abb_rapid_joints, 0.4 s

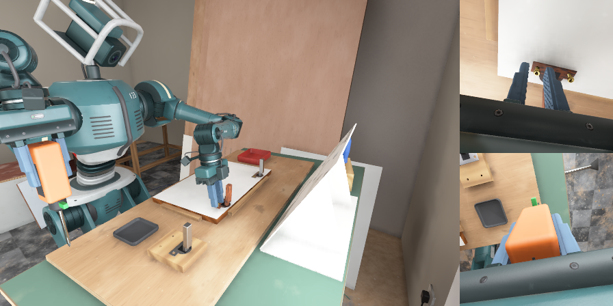R joints 110 76 -76 132 110 -107 60, 313 -290 255, 13 0 -99, 0 -100 0, 42. L joints 69 29 -76 109 66 -96 76, 435 71 55, 15 -2 -99, 0 100 -2, 21. Torso joints 358. Base. Camera 805 -474 430, -48 82 -32, 86 51 -1
T_ROB_R: MoveAbsJ [109.6,76.0,-76.4,131.9,109.9,-106.6,59.5], vmax, fine, tool0;
T_ROB_R: g_MoveTo 41.9;
T_ROB_L: MoveAbsJ [69.4,28.5,-76.0,108.6,65.7,-95.8,75.5], vmax, fine, tool0;
T_ROB_L: g_MoveTo 21.5;
Set_torso [358.0];
Set_base [0.0,0.0,0.0];

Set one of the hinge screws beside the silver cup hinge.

T_ROB_R: MoveAbsJ [109.7,76.0,-76.3,131.9,110.1,-106.7,59.6], vmax, fine, tool0;
T_ROB_R: g_MoveTo 32.2;
T_ROB_L: MoveAbsJ [69.4,28.6,-76.0,108.6,65.7,-95.8,75.5], vmax, fine, tool0;
T_ROB_L: g_MoveTo 0.1;
Set_base [0.0,-0.1,0.0];
